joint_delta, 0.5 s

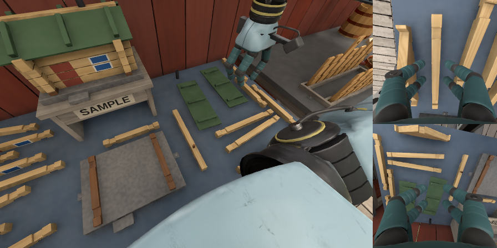R joints 33 119 -9 125 -54 97 117, 303 -367 1089, 0 0 -100, 0 100 0, 29, tips 19 -23 131, 19 23 131, -19 23 131, -19 -23 131. L joints 108 104 -114 115 -96 86 11, 341 466 873, 0 0 -100, 100 -4 0, 35, tips 19 26 131, 19 -26 131, -19 -26 131, -19 25 131. Torso joints 648. Base. Camera 112 -46 1338, 48 -33 -82, -57 -82 0

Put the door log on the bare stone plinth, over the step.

R498499501499499500499500t500500500i500500500m500500500r500500500 L500499500499501500501499t500500499i500501499m500501499r500500500 B500501500
